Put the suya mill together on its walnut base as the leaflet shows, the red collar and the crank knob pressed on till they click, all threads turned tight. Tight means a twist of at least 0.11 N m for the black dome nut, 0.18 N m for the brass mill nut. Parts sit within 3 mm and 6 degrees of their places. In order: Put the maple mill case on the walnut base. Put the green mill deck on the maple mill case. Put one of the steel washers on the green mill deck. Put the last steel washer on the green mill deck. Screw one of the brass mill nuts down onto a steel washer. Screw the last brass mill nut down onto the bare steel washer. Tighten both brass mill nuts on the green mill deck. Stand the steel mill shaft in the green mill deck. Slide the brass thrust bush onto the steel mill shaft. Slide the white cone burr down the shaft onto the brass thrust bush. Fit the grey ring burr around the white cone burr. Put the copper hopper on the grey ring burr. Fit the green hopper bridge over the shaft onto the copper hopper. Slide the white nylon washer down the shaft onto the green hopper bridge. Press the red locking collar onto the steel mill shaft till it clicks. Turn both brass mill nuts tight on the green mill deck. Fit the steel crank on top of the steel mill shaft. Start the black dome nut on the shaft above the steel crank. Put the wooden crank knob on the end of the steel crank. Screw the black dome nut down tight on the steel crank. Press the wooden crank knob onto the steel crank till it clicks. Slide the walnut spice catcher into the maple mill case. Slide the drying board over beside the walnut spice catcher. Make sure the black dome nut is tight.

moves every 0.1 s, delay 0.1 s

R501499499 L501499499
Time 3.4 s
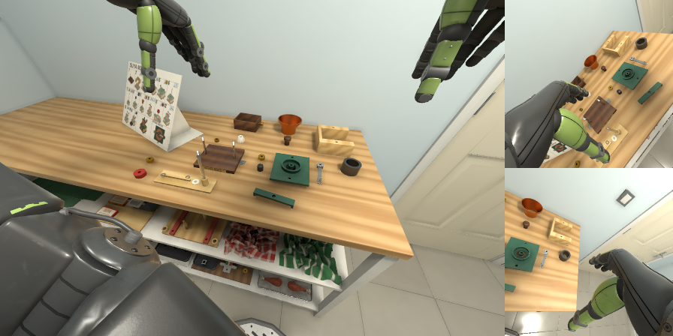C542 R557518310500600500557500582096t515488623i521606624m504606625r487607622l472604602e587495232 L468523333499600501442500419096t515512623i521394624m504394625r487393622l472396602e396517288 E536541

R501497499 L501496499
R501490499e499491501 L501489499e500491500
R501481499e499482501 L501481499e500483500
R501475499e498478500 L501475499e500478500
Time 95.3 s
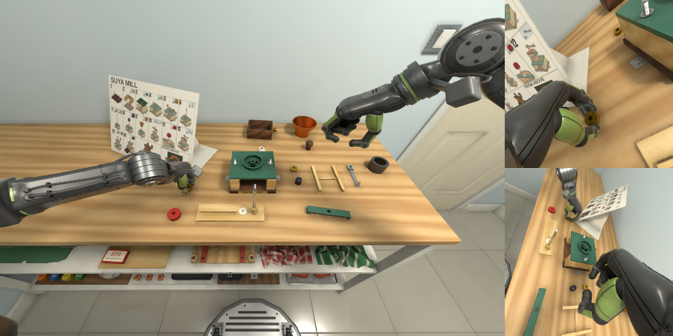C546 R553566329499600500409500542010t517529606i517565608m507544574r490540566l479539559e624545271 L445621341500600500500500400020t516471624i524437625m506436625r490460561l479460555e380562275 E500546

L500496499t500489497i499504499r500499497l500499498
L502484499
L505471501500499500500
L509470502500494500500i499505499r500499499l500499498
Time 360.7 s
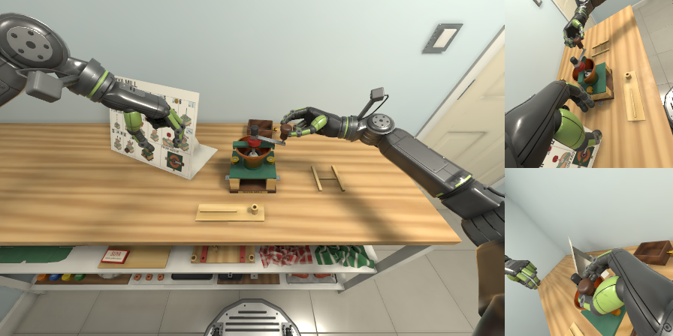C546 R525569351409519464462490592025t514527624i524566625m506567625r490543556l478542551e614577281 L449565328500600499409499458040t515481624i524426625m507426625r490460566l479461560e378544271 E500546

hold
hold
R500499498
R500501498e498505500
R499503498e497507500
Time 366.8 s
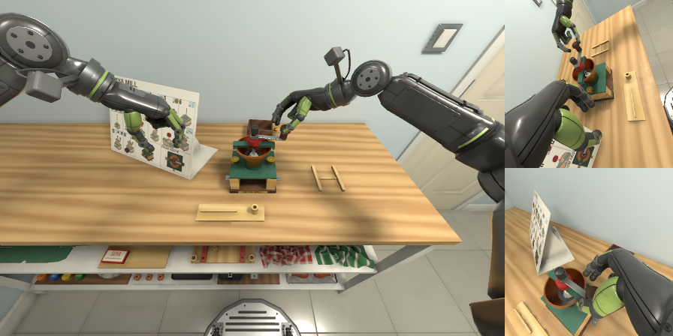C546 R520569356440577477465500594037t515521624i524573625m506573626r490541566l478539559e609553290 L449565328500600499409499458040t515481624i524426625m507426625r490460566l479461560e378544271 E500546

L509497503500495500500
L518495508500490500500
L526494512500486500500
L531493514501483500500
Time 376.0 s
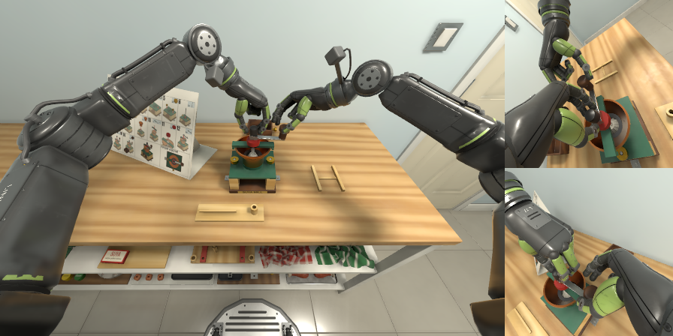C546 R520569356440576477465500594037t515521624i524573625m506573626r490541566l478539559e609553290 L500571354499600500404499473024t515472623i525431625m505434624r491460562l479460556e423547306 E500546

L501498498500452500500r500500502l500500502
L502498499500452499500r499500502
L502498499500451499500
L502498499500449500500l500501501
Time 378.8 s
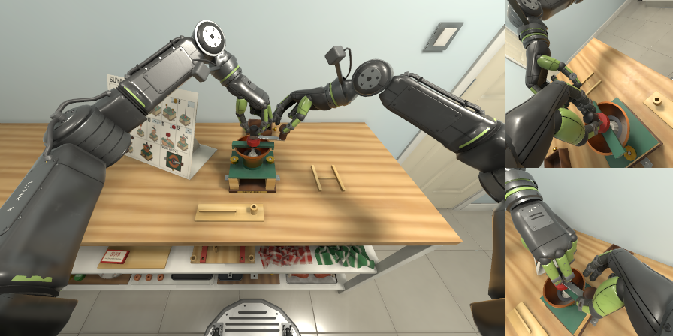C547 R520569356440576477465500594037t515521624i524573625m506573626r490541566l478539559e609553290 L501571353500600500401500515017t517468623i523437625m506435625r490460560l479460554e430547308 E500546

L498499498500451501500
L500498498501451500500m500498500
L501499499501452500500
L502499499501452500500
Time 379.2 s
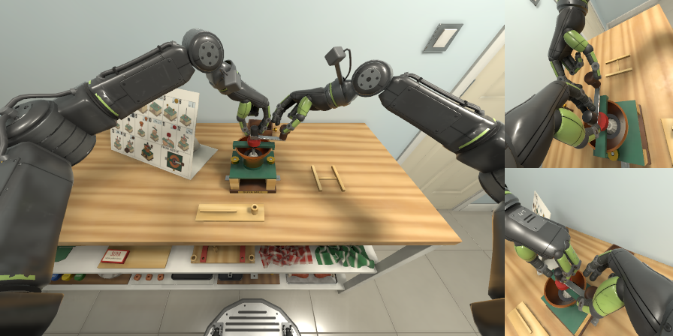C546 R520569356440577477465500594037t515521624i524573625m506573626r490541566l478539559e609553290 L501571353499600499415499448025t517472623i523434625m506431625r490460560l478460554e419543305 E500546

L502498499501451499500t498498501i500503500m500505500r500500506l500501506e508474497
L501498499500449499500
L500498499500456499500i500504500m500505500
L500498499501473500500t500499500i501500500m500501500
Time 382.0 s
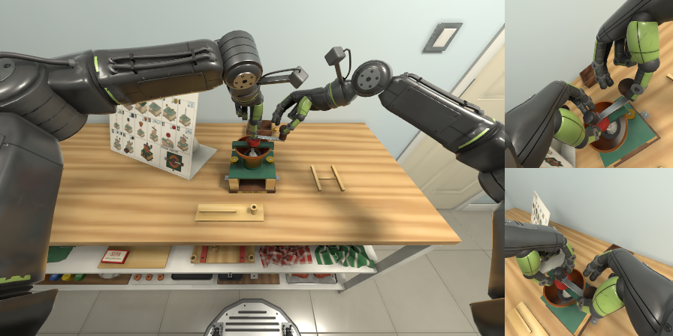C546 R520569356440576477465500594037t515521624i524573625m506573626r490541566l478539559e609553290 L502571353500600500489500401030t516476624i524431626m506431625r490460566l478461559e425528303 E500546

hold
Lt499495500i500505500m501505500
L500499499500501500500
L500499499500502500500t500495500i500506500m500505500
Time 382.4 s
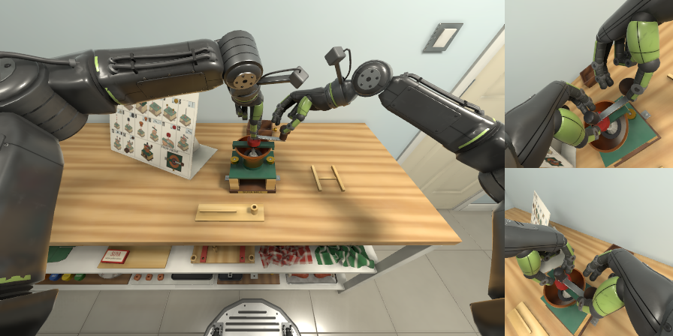C546 R520569356440576477465500594037t515521624i524573625m506573626r490541566l478539559e609553290 L502571353500600500489500401025t515473624i524434626m506433625r490460566l478461559e426528303 E500546

L499500499499503500500t500499500i500501500m500501500
L499499499499509499500t501489497i499506498m500505498r500500499l501500499
L498499499500527499500t503475491i498512496m499512495r500500497l501500497
L497499498500543500500t504464483i497518493m499518491
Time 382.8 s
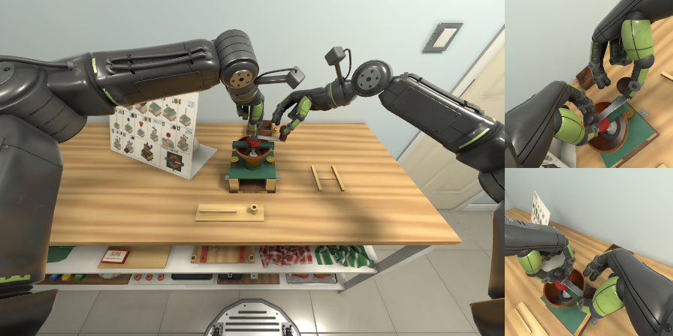C546 R520569356440576477465500594037t515521624i524573625m506573626r490541566l478539559e609553290 L502571353500600499476499403016t515468624i523438625m506436625r490460565l479461559e425529303 E500546

L497499499500548500500t504467484r500500497l501500497
L497499499500548499500t503469485m499518492r500500497
L498499499500547499500t502471487i498516494m499517493l501499498e500520504
L498499499500547500500t501476490i499514495m500514494r500500497l500500498
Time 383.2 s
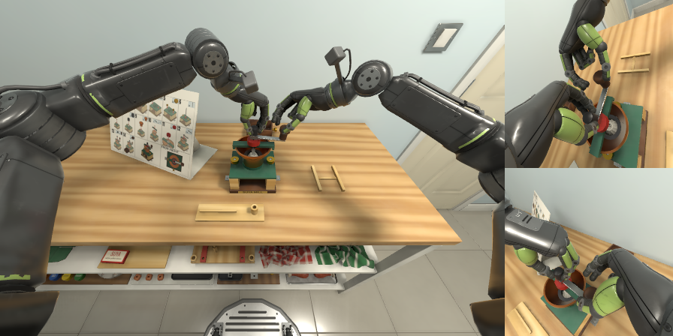C546 R520569356440576477465500594037t515521624i524573625m506573626r490541566l478539559e609553290 L501571353500600499419499442013t516466623i523438625m505437625r490460561l479461555e418539303 E500546

L499500499500549500500t501480492i499511496m500512495l500500498
L499500499500549500500t500485495i499508498m500509497l500500498
L499500499500537499500t500493498i499503499m500504499r500499500l500499500
L499500498500518499500t500501500i499499500m500499500r500500501l500500501
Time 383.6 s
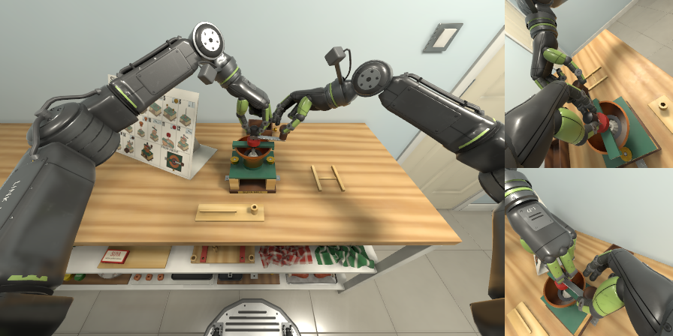C546 R520569356440576477465500594037t515521624i524573625m506573626r490541566l478539559e609553290 L501571353499600499400499508014t516467624i524439625m506436625r490460559l479460553e427545307 E500546

L498500498501489501500t500502500i499497500m500497500
L499500499501463501500t500503500i500496500m500496500r500500501e471493493
L499498499501453500500t500507500i500493500m500494500r500500502l500500502
L499498498501453500500i501495500r500499503l500500503
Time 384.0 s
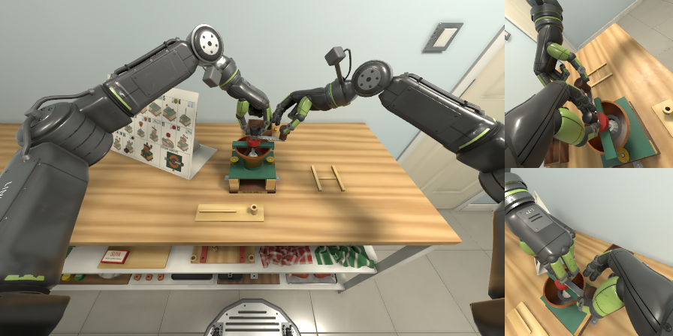C546 R520569356440576477465500594037t515521624i524573625m506573626r490541566l478539559e609553290 L501572353499600499402499482022t516470624i523435625m506432626r490460560l479460554e424545306 E500546

L500498498501454500500r500500504l500500503
L501498499500454500500m500501500r500500503
L502498499500453499500t499496501i500504501m500505500r500500503l501501503e507474496
L502498499501451499500
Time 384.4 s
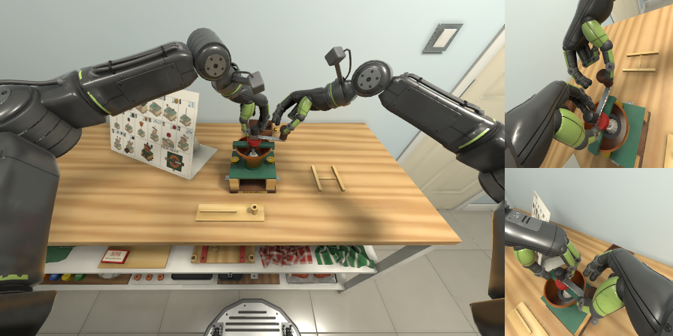C546 R520569356440576477465500594037t515521624i524573625m506573626r490541566l478539559e609553290 L501572353499600499436499423030t516476624i524431625m506430625r490460565l478460557e417537303 E500546

L501498499501454500500i500505500m500505500
L500498499500469500500t500498500
L500499499500490500500t501489497i499507498m500505498r500500499l500499499
L499500499499519500500t503476492i498513496m500511495r500500497l500500498
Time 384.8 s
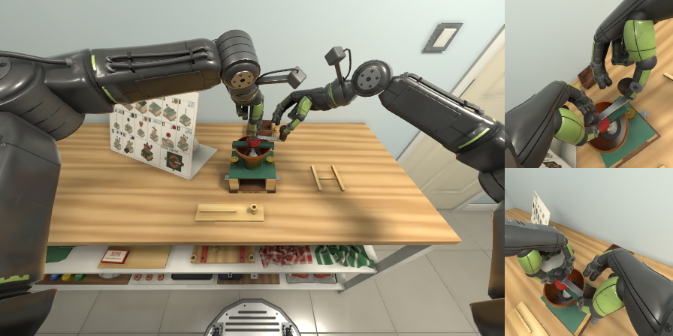C546 R520569356440576477465500594037t515521624i524573625m506573626r490541566l478539559e609553290 L502571353500600500486500401020t515471625i524436625m506435626r490460566l479461559e425528303 E500546

L497500498499542500500t504466484i497518493m500517492l501500497e476517498
L496499499500549499500t504466484i497518493m499518492r500500497l501500497
L497499499500547499500t503468485m499517492r500500497
L498499499500546499500t503471487i498516494m499516493r500500497l500500498
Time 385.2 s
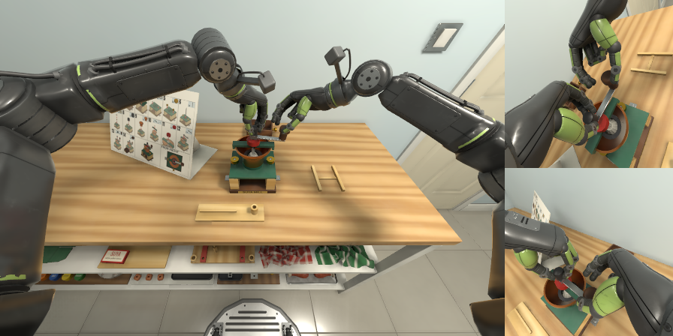C546 R520569356440576477465500594037t515521624i524573625m506573626r490541566l478539559e609553290 L501571353499600499434499425013t516466623i523439625m505437625r490460563l479461556e418534302 E500546

L499499499500546500500t502474489i499514495m500513494r500500497l500500498
L499500499500548500500t501479492i499511496m500511496r500500497l500500498e523526512
L499500499500551500500t501484494i499509497m500509497l500499498
L498500499500542499500t500491498i499504499m500505499r500500499l500500499
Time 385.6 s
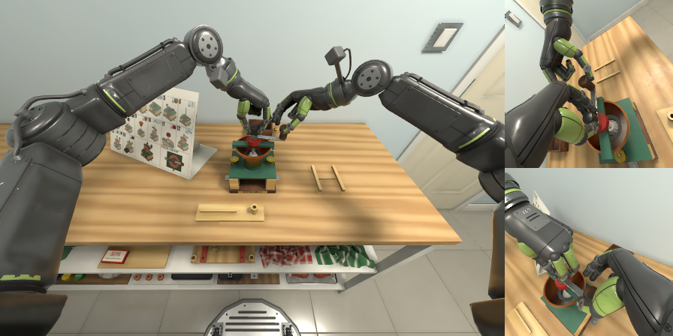C546 R520569356440576477465500594037t515521624i524573625m506573626r490541566l478539559e609553290 L501571353499600499401499487013t516466623i524439625m505436625r491460559l479461553e422544306 E500546

L499500498500525499500t500499500i499500500m500501500r500500501l500500501
L499500498500499500500t500502500i500498500m500498499
L499500499500470501500t500503499i500496499m500496499
L498499499501454501500t500507500i500493500m500493500r500500502l500500502e467492491
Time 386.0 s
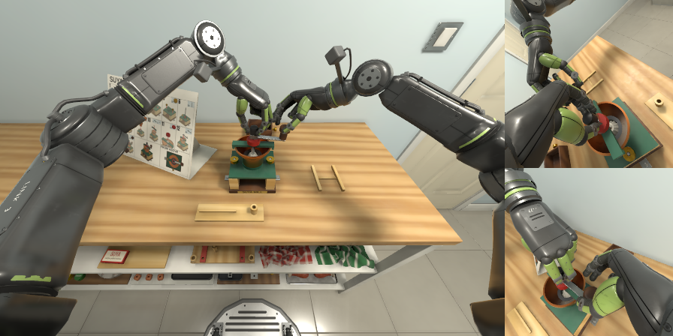C547 R520569356440576477465500594037t515521624i524573625m506573626r490541566l478539559e609553290 L501571353499600499400499506018t515469624i524438625m505435625r491460560l479461554e429547308 E500546

L499498498501451500500m501494500r500499503
L501498498501452500500r500500504
L502498499500452500500m501501500r499499503l500500502
L502498499500452499500r499500502e504474496
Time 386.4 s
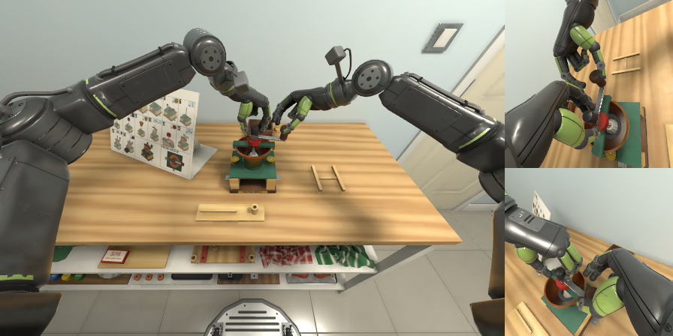C546 R520569356440576477465500594037t515521624i524573625m506573626r490541566l478539559e609553290 L501571353499600499422499438031t515475624i523431625m506428625r491460563l479461556e418542304 E500546

L501498499500451499500i500499500r500500502l500500502
L501498499500450500500l500500502
L501498499501463500500
L500499499501484500500
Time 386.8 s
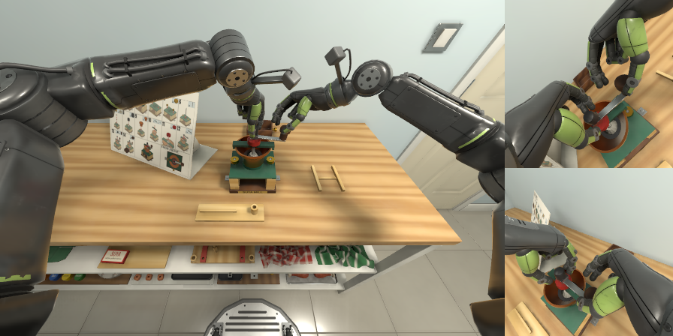C546 R520569356440576477465500594037t515521624i524573625m506573626r490541566l478539559e609553290 L502571353500600499482499402030t515476624i523431625m506430625r490459566l478461558e423531304 E500546

Ll501500501
hold
hold
hold
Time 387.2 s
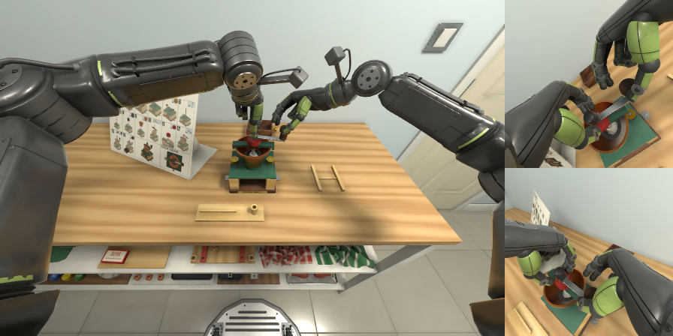C546 R520569356440576477465500594037t515521624i524573625m506573626r490541566l478539559e609553290 L502571353500600500489500401030t515476624i523430625m506430625r490459566l479461559e426530304 E500546

hold
L500499498
L500499498
hold
hold
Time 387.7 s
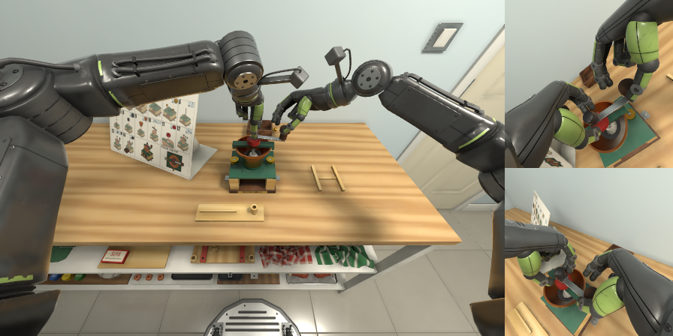C546 R520569356440576477465500594037t515521624i524573625m506573626r490541566l478539559e609553290 L502571353500600500489500401030t515476624i523430625m506430625r490459566l479461559e426530304 E500546

L499499499500501500500t500499500i500501500m500502500
L499499500500502500500t500496500i500504500m500504500
L499499500500502500500m500504500
L498499500500506500500t500496500i500504500m500504500
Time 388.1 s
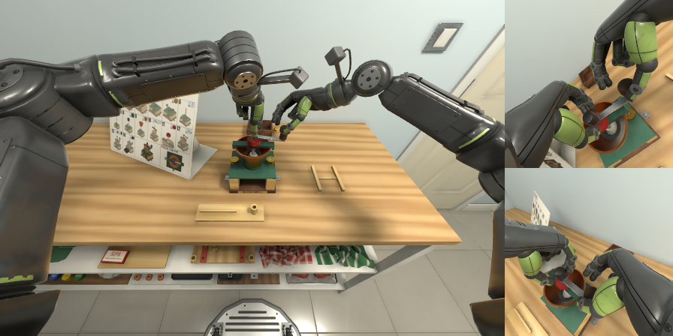C546 R520569356440576477465500594037t515521624i524573625m506573626r490541566l478539559e609553290 L502571353500600499487500401026t515474624i523433625m506433625r490459566l479461559e426530304 E500546

L498499499500523500500t500497500i500504500m500504500
L498500498499541500500t500497500i500504500m500504500
L497499498499548499500t500495499i500501500m500502499e479520498
L497499499500548499500t501482494i499506497m499508496r500500498l500500498
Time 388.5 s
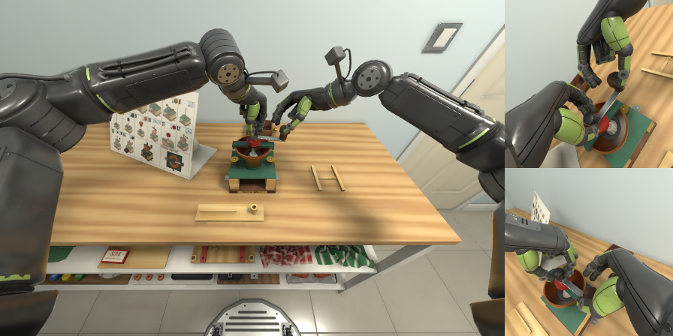C546 R520569356440576477465500594037t515521624i524573625m506573626r490541566l478539559e609553290 L502572353499600498447498415019t516471624i524437625m506437625r490459566l479461559e420535304 E500546

L498499499501547499500t503470488i498513495m499513494r500500497
L499499499500547500500t503467484i497517493m499516492l500500497
L499499499500548500500t503467484i497518493m500517492r500500497
L499499499500550500500t502470486i498518494
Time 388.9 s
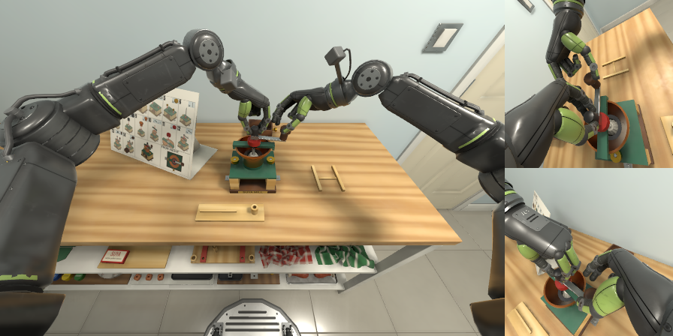C546 R520569356440576477465500594037t515521624i524573625m506573626r490541566l478539559e609553290 L501571353499600499405499470014t516466623i523437624m505437624r491460563l479461557e420543305 E500546

L499499498501540499500t501485495i499509498m500508497r500500499
L499499498501523499500t500501500i499500500m499500500r500500502l500500501
L499499498500496500500t500502500i499497500m499498500e497497499
L499499499500468501500t500504500i500496500m500496500r500500501
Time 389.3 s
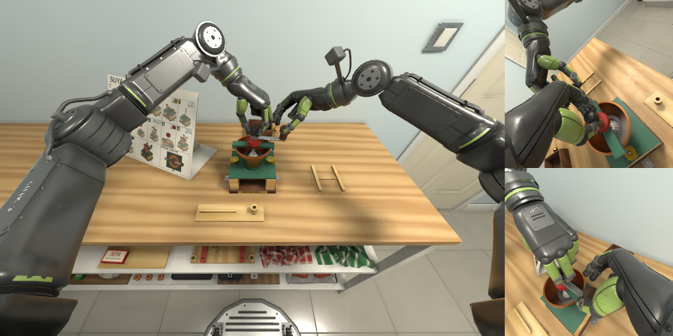C547 R520569356440576477465500594037t515521624i524573625m506573626r490541566l478539559e609553290 L501571353500600500401500516017t516468624i523437625m505437625r491460563l479461557e431547308 E500546

L499499499501453501500i500496500m500496500
L499499498501450500500
L500499498501452500500t500502500m500498500r500500501l500500501
L501498499500453500500t499503500r500500502e496476494
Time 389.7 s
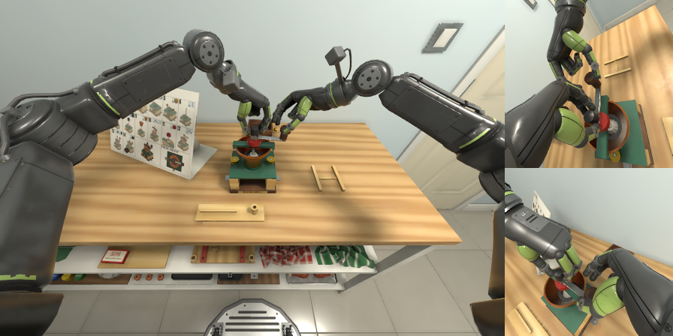C546 R520569356440576477465500594037t515521624i524573625m506573626r490541566l478539559e609553290 L501572353499600500413499450024t516471623i523432625m505433625r491460563l479461557e419543305 E500546

L502498499500453499500t499498501i500504500m501504500r499500503l500500502
L502498499500452499500t499498501m501504500
L502498499500454499500t499497501m501504501
L500498500501467500500t500497499m500501500e521484501
